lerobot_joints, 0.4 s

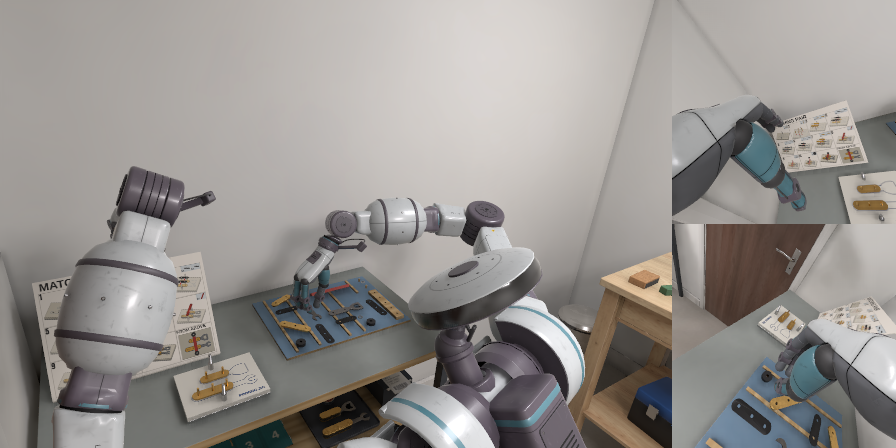R joints 148 48 -101 108 126 -57 -31, 669 -62 136, -3 3 -100, 11 99 3, 13, tips 22 41 154, 34 74 155, 10 75 155. L joints 144 68 -54 106 82 -96 38, 659 397 449, 24 -8 -97, -97 -4 -24, 119, tips 22 14 152, 30 -130 154, 6 -130 154. Torso joints 270. Base. Camera -164 690 884, 64 -65 -40, -70 -71 3
{"right_j1.pos": 148.2, "right_j2.pos": 48.1, "right_j3.pos": -100.8, "right_j4.pos": 107.9, "right_j5.pos": 125.6, "right_j6.pos": -57.3, "right_j7.pos": -30.7, "right_grip.pos": 11, "right_thumb_x.pos": 21.6, "right_thumb_y.pos": 41.4, "right_thumb_z.pos": 153.7, "right_index_x.pos": 33.6, "right_index_y.pos": 74.3, "right_index_z.pos": 154.5, "right_middle_x.pos": 9.5, "right_middle_y.pos": 74.6, "right_middle_z.pos": 154.8, "left_j1.pos": 144.5, "left_j2.pos": 67.8, "left_j3.pos": -54.0, "left_j4.pos": 105.7, "left_j5.pos": 81.8, "left_j6.pos": -96.4, "left_j7.pos": 38.1, "left_grip.pos": 100, "left_thumb_x.pos": 21.5, "left_thumb_y.pos": 13.7, "left_thumb_z.pos": 151.9, "left_index_x.pos": 29.9, "left_index_y.pos": -129.6, "left_index_z.pos": 153.6, "left_middle_x.pos": 5.8, "left_middle_y.pos": -130.1, "left_middle_z.pos": 154.5, "t1.pos": 270.1, "forward.pos": 0.0, "left.pos": 0.0, "turn_left.pos": 0.0}

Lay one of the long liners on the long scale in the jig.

{"right_j1.pos": 152.0, "right_j2.pos": 53.5, "right_j3.pos": -106.1, "right_j4.pos": 113.8, "right_j5.pos": 116.6, "right_j6.pos": -52.6, "right_j7.pos": -17.1, "right_grip.pos": 10, "right_thumb_x.pos": 21.6, "right_thumb_y.pos": 41.6, "right_thumb_z.pos": 153.6, "right_index_x.pos": 33.6, "right_index_y.pos": 73.8, "right_index_z.pos": 155.0, "right_middle_x.pos": 9.5, "right_middle_y.pos": 74.6, "right_middle_z.pos": 154.8, "left_j1.pos": 144.5, "left_j2.pos": 67.8, "left_j3.pos": -54.0, "left_j4.pos": 105.7, "left_j5.pos": 81.8, "left_j6.pos": -96.4, "left_j7.pos": 38.1, "left_grip.pos": 100, "left_thumb_x.pos": 21.5, "left_thumb_y.pos": 13.7, "left_thumb_z.pos": 151.9, "left_index_x.pos": 29.9, "left_index_y.pos": -129.6, "left_index_z.pos": 153.6, "left_middle_x.pos": 5.8, "left_middle_y.pos": -130.1, "left_middle_z.pos": 154.5, "t1.pos": 269.6, "forward.pos": -0.1, "left.pos": -0.1, "turn_left.pos": 0.0}
